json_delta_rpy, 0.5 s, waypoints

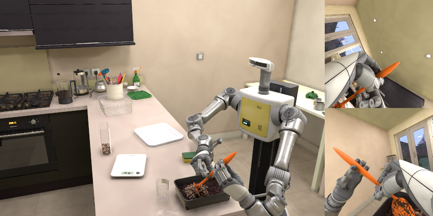R 775 303 141, 22 84 -50, 89 3 45, 0, tips 18 40 122, 19 62 124, 7 49 68, -11 46 60. L 739 341 214, -24 -87 44, -88 0 -48, 7, tips 17 -41 132, 23 -65 134, 6 -64 134, -11 -63 131. Base. Camera 1443 986 791, -51 -79 -34, -84 55 -2

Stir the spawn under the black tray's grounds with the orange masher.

{"right": {"position": {"x": -25.1, "y": -14.3, "z": -2.0}, "thumb": {"thumb_x": 1.0, "thumb_y": 13.1, "thumb_z": -5.7}, "index": {"index_x": 2.3, "index_y": -12.8, "index_z": -6.7}, "middle": {"middle_x": 0.0, "middle_y": 0.0, "middle_z": -0.1}, "ring": {"ring_x": 0.0, "ring_y": -0.4, "ring_z": 0.0}}, "left": {"position": {"x": -25.3, "y": -13.5, "z": -1.6}, "rotation": {"roll": 0.1, "pitch": 0.2, "yaw": -0.1}, "grip": 0.00, "thumb": {"thumb_x": 0.0, "thumb_y": -30.9, "thumb_z": -15.9}, "index": {"index_x": -0.8, "index_y": 19.9, "index_z": -8.5}, "middle": {"middle_x": -0.4, "middle_y": 8.1, "middle_z": -3.9}, "ring": {"ring_x": 0.2, "ring_y": 6.8, "ring_z": -2.8}}, "base": {"forward": -0.2, "left": -0.1, "turn_left": 0.0}}
